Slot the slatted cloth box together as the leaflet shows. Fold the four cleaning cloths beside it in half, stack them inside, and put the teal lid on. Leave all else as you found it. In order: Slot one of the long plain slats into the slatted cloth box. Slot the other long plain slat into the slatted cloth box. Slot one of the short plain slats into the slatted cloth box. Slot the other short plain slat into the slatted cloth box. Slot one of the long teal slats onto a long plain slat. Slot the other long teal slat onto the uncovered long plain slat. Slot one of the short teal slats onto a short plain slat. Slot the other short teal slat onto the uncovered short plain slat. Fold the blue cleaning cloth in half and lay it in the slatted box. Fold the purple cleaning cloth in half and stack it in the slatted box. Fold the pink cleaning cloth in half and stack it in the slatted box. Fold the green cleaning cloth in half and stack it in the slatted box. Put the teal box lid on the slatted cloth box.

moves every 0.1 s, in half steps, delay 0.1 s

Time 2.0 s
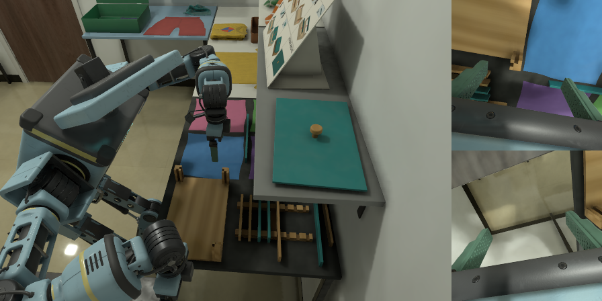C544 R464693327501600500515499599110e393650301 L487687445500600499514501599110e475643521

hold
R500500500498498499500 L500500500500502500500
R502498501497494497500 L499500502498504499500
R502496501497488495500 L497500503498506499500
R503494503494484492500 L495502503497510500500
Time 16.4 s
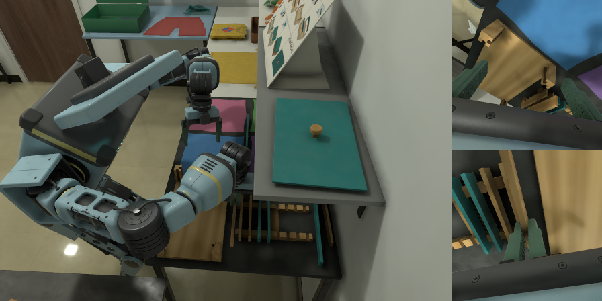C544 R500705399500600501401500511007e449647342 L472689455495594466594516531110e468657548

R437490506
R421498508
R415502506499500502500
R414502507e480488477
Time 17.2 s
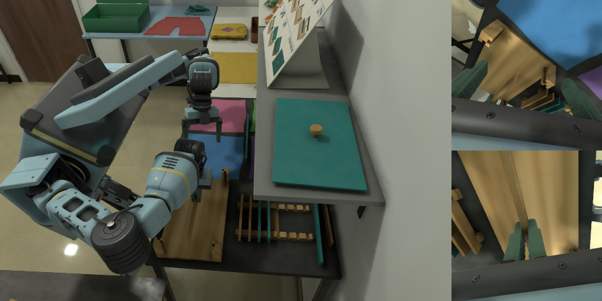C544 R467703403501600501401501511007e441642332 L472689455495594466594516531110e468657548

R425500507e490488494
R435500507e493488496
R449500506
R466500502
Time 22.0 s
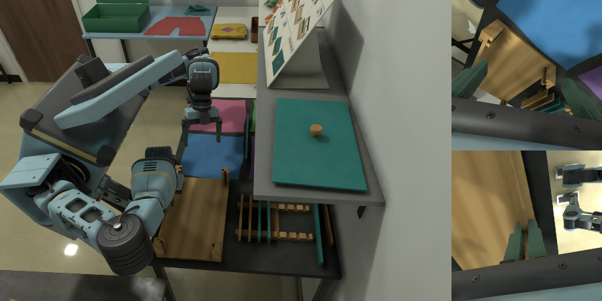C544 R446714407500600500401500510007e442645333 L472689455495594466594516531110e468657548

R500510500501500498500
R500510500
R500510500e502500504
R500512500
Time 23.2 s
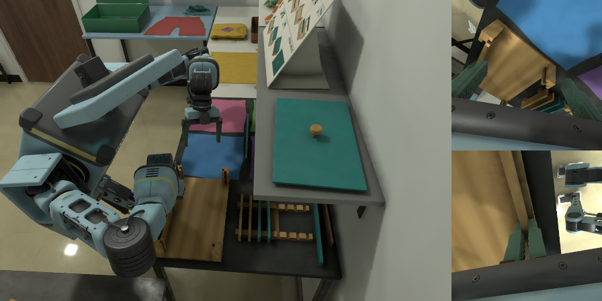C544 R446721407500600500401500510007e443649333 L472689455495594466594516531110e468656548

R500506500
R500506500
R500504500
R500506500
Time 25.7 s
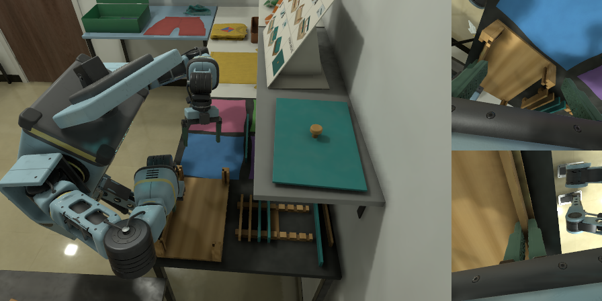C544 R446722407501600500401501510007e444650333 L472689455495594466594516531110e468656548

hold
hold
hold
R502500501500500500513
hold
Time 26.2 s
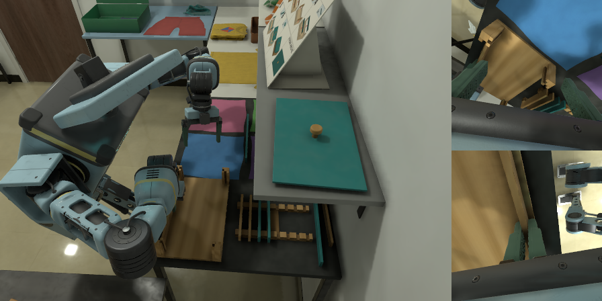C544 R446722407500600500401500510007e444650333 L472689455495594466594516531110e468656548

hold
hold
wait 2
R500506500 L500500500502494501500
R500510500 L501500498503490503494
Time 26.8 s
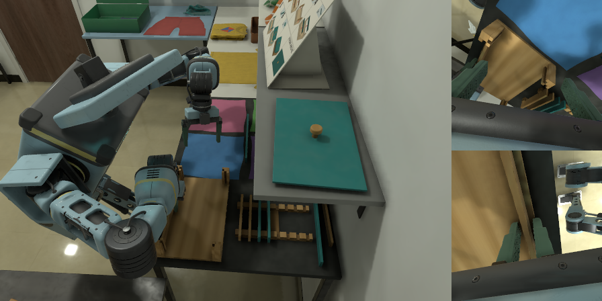C544 R446722408501600500401500510020e444650333 L472689455495594466594516531110e468656548

R498502499 L501502498504484501500
R498492499 L503502500506476502493
R500486500 L503502500507472504500
R500484500 L504504498509468505495
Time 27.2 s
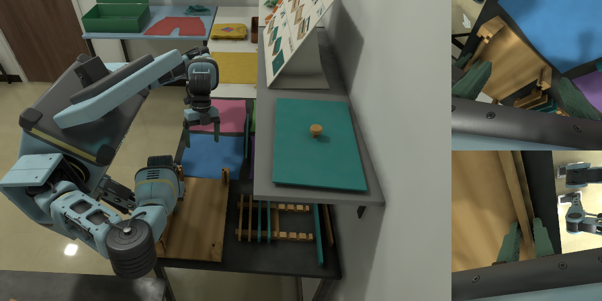C544 R446723407500600500401500510020e444650333 L473690454497595469589517543100e468655547

R501484498 L503504497509466505500
R501484498 L503502497509466502495
R500484500499500502500 L503502500509468502500
R498484499 L503504500509468505494e506482484
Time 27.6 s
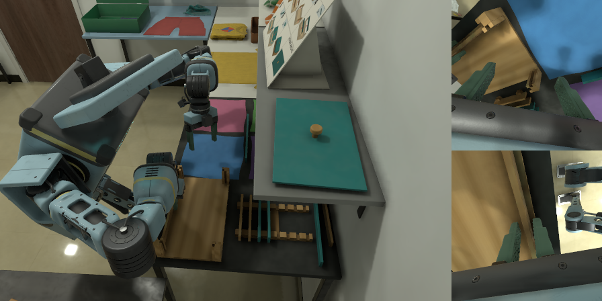C544 R446719407501600500401501510020e443648333 L473690454501597475574516565090e470653544

R500486500 L503504500509466505500
R500486500 L501502498509466505495
R500484500 L501502498509468505500
R500482500 L503502497507468504495
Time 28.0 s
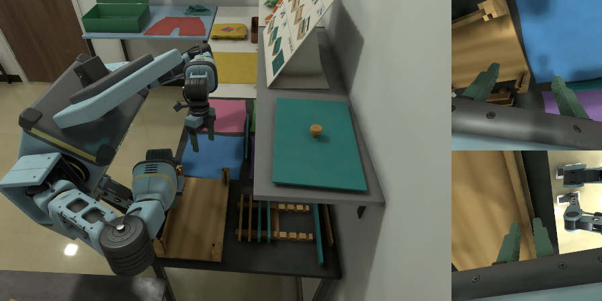C544 R446716407500600500401500510020e443646333 L474691454503598482555513583079e471649540

R500484500 L501502498507468504500
R500486497 L503502500509466505495
R500484494 L501502498509466505500
R501484490 L501504498510468504495e504486480
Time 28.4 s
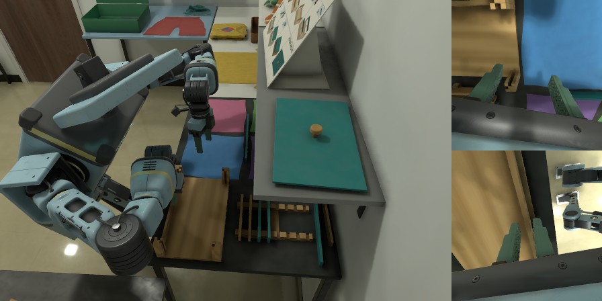C544 R446712407500600500401500510020e442645332 L474691454503599490532509594069e472647536

R499484489e488490489 L501502498510468504500
R499484489e486484488 L500502497507468504496
R502484489 L501502498503468503500
R499486489 L503504497500468500497
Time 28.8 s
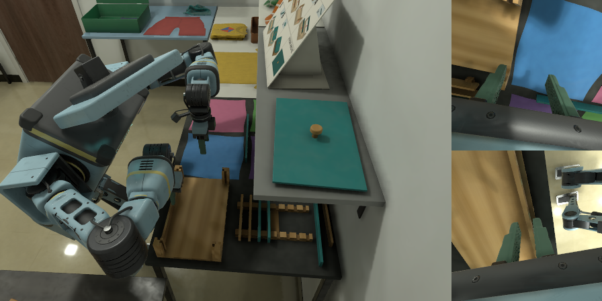C544 R446708405500600500401500510020e439642330 L474692453501600497507503600060e473645532

R499484489 L504504495497468495500
R501484487 L504506493492468491497
R500486484 L505506491488468489500
R500490479 L507506492488470489497
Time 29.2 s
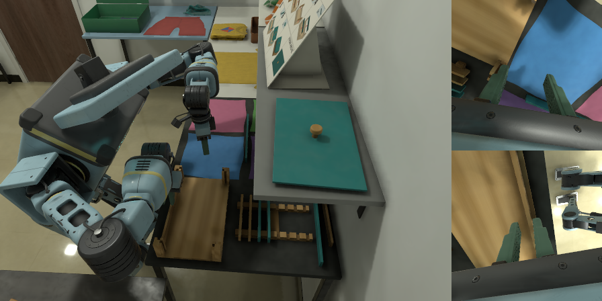C544 R446705402500600500401500510020e436641327 L475693452505600496482505598054e473644532

R500492473 L507506492488470489500e495492509
R498494469 L505506494488470489497
R496494468 L505504494488468489500
R498494469 L505506494489468491497
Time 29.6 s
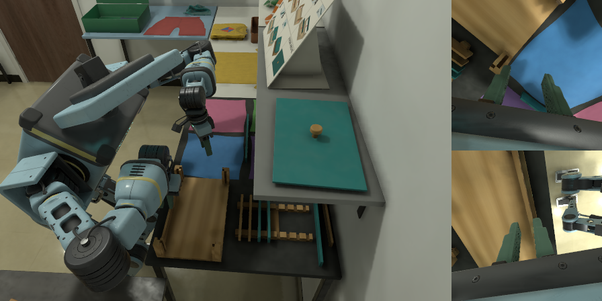C544 R446703396500600500401500510020e431641322 L477694450515598489460516590048e472643534

R499494470 L505506494489470491500
R498496469 L505506494488470489497
R498496469 L505504494489468488500
R498494469 L507504495491468489497
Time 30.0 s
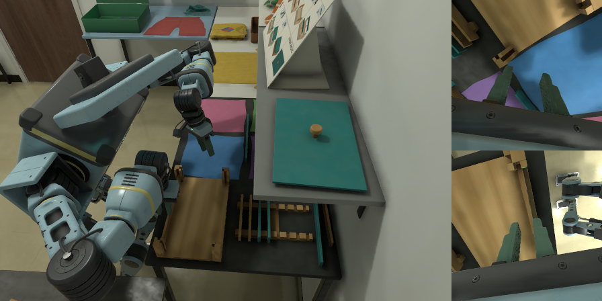C544 R446702390500600500401500510020e425643316 L478696449525596485442527577042e472644534

R498494469 L507506495489470491500
R498494469 L507506495488470489497
R498494469 L507504495488468489500
R498494469e468500482 L505504494488468489497e503496484
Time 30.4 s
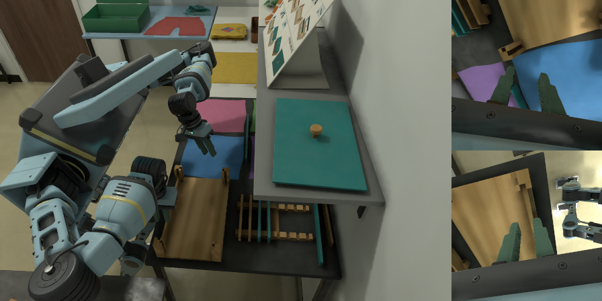C544 R445701383500600500401500510020e418644311 L479697448536592485428538558036e473644532

R499494467 L505504497489470488500e503492484
R498496469 L505504497489470488497
R498496469 L505504497489468491500
R499494470 L505504497489468491500
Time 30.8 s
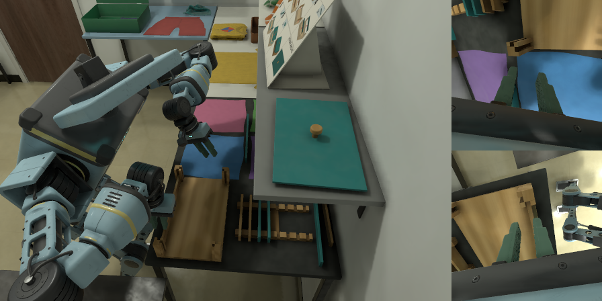C544 R444699376500600500401500510020e411645307 L480698447547587488420548536030e474643529

R500494473 L505504497489472491500
R498496475 L503504497491476492497
R500498482 L503504500494482495500
R499498489 L501502498497488495500
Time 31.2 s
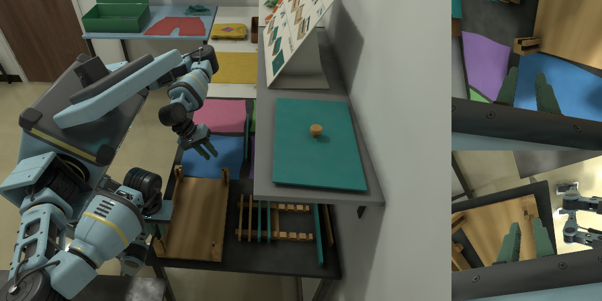C544 R444698369500600500401500510020e404647304 L481699446555583492418555514027e475644524

R500498494
hold
hold
B501500500
B510500500
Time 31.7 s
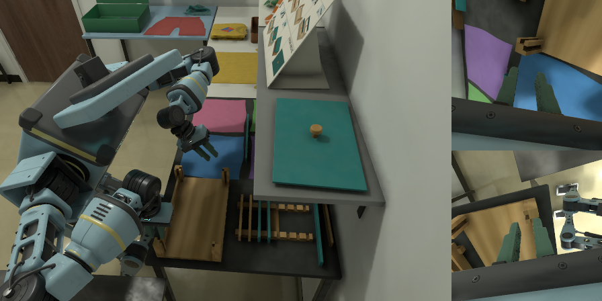C544 R444698368500600500401500510020e403648304 L482699446557582494419557509027e476645522

B525500500
B539500500
R508504499500500503500 B547500499
L506502500 B546500499
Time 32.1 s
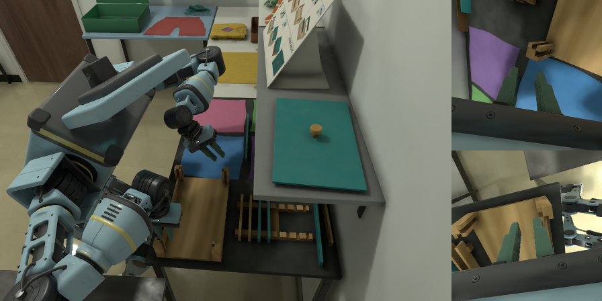C544 R453698367500600500401501510020e412648302 L491699445557582494419558509027e485645521

B536500500
B520500500
hold
hold
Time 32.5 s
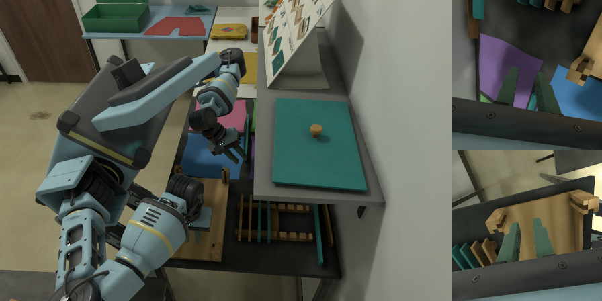C544 R470698364499600500401499510020e429648300 L508699442557582494418557509027e501645518

hold
hold
hold
hold
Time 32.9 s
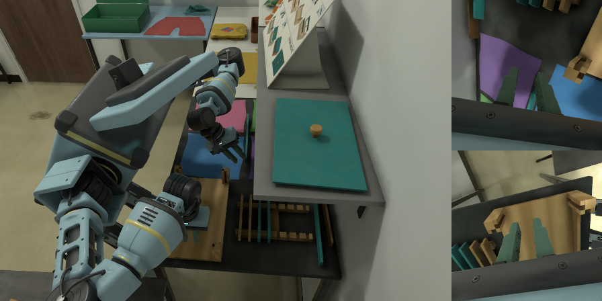C544 R469698364499600500401500510020e428648300 L507699443557582494419557509027e501645518

hold
L508504499
L518510497
L530516497
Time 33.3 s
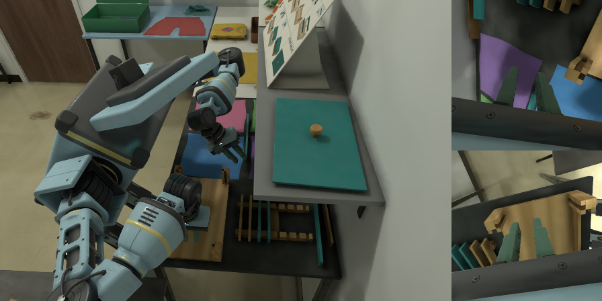C544 R469698364500600500401500510020e428648300 L507699442557582494419558509027e501645519

L536520495
L546524493
L552526492
L555528492
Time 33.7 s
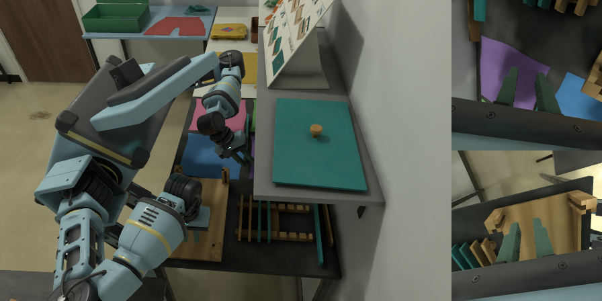C544 R469698364500600500401500510020e428648300 L515703441557582494419557509027e501648519

L553526491500498500500
L555520489
L558514492e501506498
L559510493e501502496
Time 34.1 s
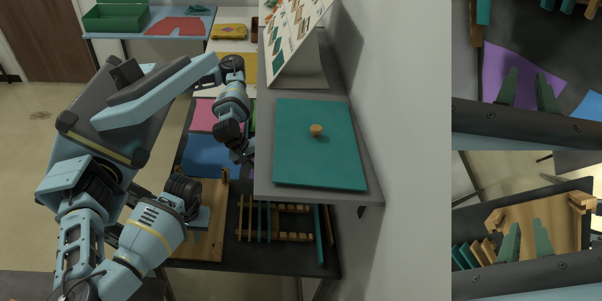C544 R469698364500600500401500510020e428648300 L528709439557582495418557508027e502653518

L559508490
L552508489
L545506491
L534506495
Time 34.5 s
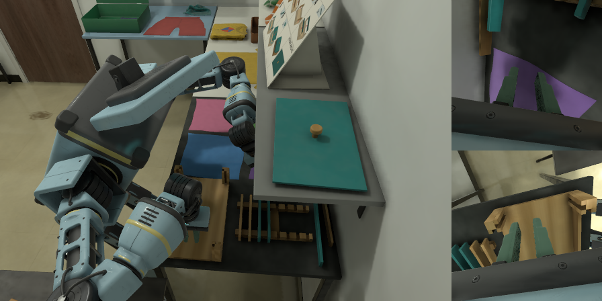C544 R469698364499600500401500510020e428648300 L541711437557582495419557509027e502654516

L524502497
L511500499
hold
hold
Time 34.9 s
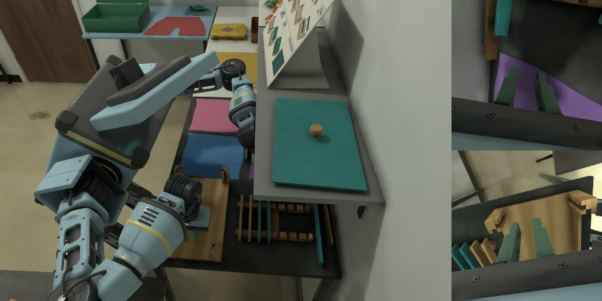C544 R469698364499600500401500510020e428648300 L546712436557582495419558508027e503655515

L510502498
L520502496499500502500
L532504494
L542506494
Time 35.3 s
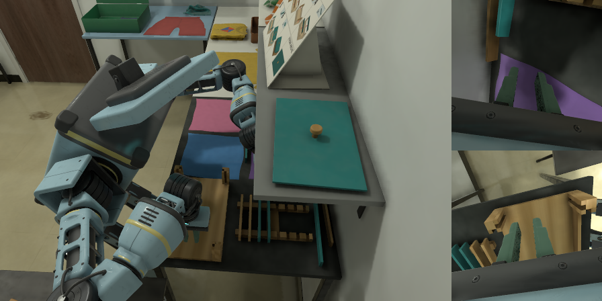C544 R469698364499600500401500510020e428648300 L548712436557582494418557508027e503655515

L552508492
L559508490
L560508489
L559508490
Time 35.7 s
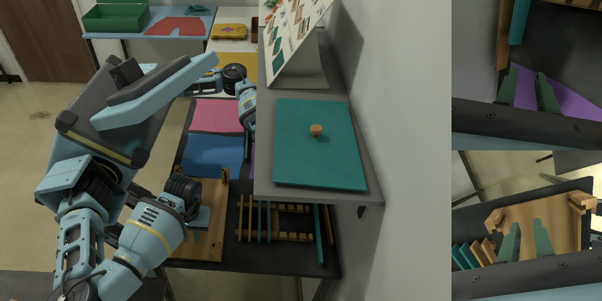C544 R469698364499600500401500510020e428648300 L559714434557582494418557508027e504658510

L552510492
L546508493
L536504495
L522502496
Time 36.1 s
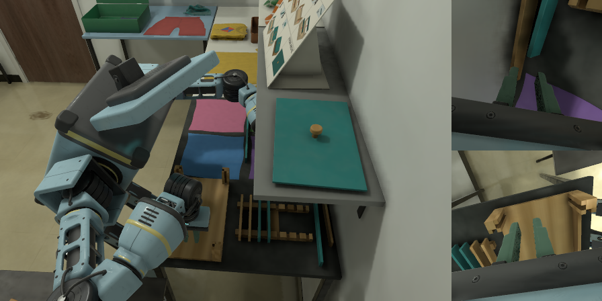C544 R469698364499600500401500510020e428648300 L571716432557582494418557508027e504660503

L510502498
L503500500
hold
hold
L503502500
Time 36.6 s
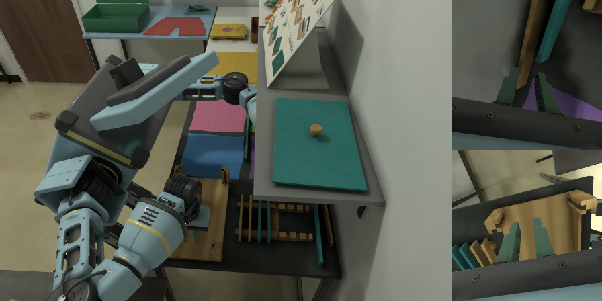C544 R469698364499600500401500510020e428648300 L574716432557582494419557508027e504661501

L506506500
L507508498
L507508498
L507508498
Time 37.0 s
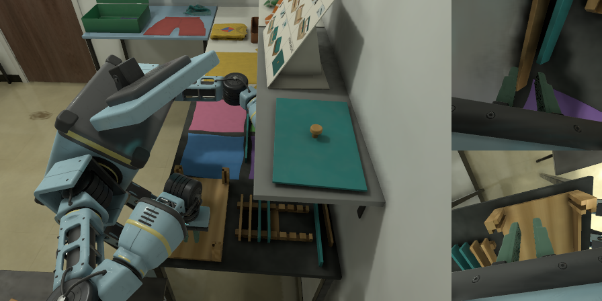C544 R469698364499600500401500510020e428648300 L575717432557582494419557508027e504662500

L507508498
L508508499
L507508498
L507508498
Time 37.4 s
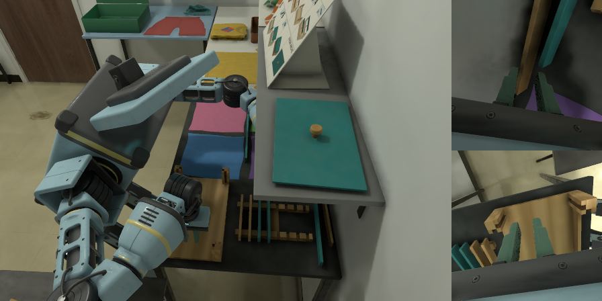C544 R469698364499600500401500510020e428648300 L577719431557582494419557508027e504663499

L508508499
L507508498
L506508500
L506506500
